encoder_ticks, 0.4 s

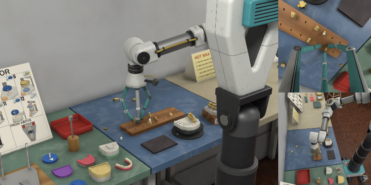R joints 63 21 -93 90 64 -78 -19, 547 -18 31, 0 0 -100, -2 100 0, 27, tips 0 -20 199, 17 10 199, -17 10 199. Torso joints 515. Base. Camera -753 879 869, 74 -52 -42, -58 -82 -1
2762,2292,988,3073,2775,1161,1833,27,0,-20,199,17,10,199,-17,10,199,515,0,0,2048

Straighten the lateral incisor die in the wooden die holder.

2769,2297,993,3088,2779,1152,1838,28,0,-20,199,17,10,199,-17,10,199,515,0,0,2048
